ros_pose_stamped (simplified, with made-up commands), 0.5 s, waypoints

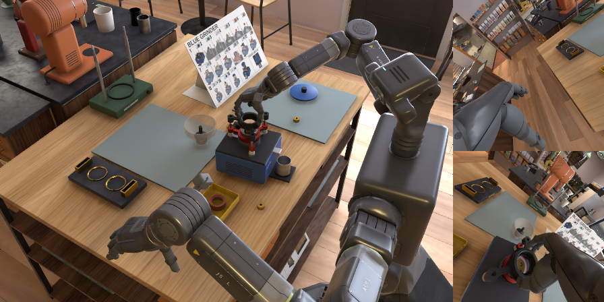R 488 -208 219, 0 -1 -100, 98 -19 0, 58, tips 15 11 124, 24 84 125, 6 84 125, -10 43 56, -22 42 51. L 398 487 408, 0 0 -100, -100 0 0, 96, tips 15 12 123, 21 -106 124, 4 -106 125, -13 -107 122, -28 -104 102. Base. Camera 27 858 1142, 34 -65 -68, -90 -44 -2
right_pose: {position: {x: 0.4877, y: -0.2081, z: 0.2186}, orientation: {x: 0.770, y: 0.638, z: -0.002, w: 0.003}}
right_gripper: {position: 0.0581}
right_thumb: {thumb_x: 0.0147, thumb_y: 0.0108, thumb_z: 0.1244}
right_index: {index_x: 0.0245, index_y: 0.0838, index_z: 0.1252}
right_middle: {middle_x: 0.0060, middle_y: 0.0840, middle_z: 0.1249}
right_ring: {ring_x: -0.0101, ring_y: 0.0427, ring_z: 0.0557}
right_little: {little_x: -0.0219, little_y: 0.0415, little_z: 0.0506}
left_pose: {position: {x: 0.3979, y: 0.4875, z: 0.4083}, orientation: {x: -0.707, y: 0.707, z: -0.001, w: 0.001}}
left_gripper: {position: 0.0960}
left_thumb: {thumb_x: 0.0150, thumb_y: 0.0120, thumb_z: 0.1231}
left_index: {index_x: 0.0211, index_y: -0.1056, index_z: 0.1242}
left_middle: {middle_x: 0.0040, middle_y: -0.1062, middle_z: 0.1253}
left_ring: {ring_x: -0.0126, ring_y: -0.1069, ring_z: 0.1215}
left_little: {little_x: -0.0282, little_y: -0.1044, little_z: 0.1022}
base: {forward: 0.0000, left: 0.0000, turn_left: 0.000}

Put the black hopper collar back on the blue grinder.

right_pose: {position: {x: 0.4889, y: -0.2119, z: 0.2165}, orientation: {x: 0.770, y: 0.638, z: -0.005, w: 0.000}}
right_gripper: {position: 0.0432}
right_thumb: {thumb_x: 0.0170, thumb_y: 0.0402, thumb_z: 0.1184}
right_index: {index_x: 0.0215, index_y: 0.0688, index_z: 0.1242}
right_middle: {middle_x: 0.0060, middle_y: 0.0690, middle_z: 0.1229}
right_ring: {ring_x: -0.0106, ring_y: 0.0422, ring_z: 0.0558}
right_little: {little_x: -0.0211, little_y: 0.0407, little_z: 0.0515}
left_pose: {position: {x: 0.3980, y: 0.4868, z: 0.4086}, orientation: {x: -0.707, y: 0.707, z: 0.000, w: -0.001}}
base: {forward: 0.0000, left: -0.0001, turn_left: -0.001}
